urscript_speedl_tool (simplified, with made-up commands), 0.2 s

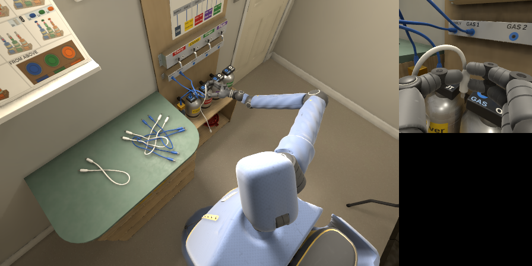R 99 1121 996, -96 1 28, 27 -4 96, 5, tips 0 -16 158, 15 10 160, -15 14 160. Base. Camera 1950, 4 88 48, 100 -5 0

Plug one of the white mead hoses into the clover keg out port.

speedl(in_tool([0.002, -0.061, 0.112, 0.08, -0.04, -0.02]), a=5)
rq_move(255)
set_thumb([0.000, 0.000, 0.000])
set_index([0.000, 0.000, 0.000])
set_middle([0.000, 0.000, 0.000])
set_base([0.000, 0.000, 0.00])
